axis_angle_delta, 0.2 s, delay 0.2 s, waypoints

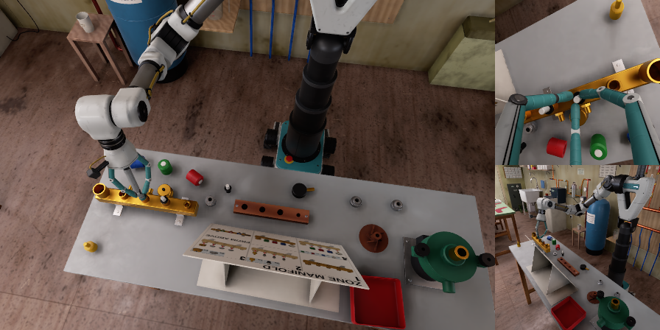R 559 -483 109, 27 10 -96, -74 -62 -27, 14, tips 0 -15 198, 13 3 197, -11 2 196. Base. Camera 825 -108 947, -44 -9 -89, -18 98 -2

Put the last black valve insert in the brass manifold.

position: -2.3 1.5 2.8; rotation: -0.77 -0.37 0.51 9.0; gripper: 2.3; thumb: 0.0 -0.4 0.2; index: 0.3 0.6 0.3; middle: -0.5 0.6 0.3
base: 0.0 0.1 0.0
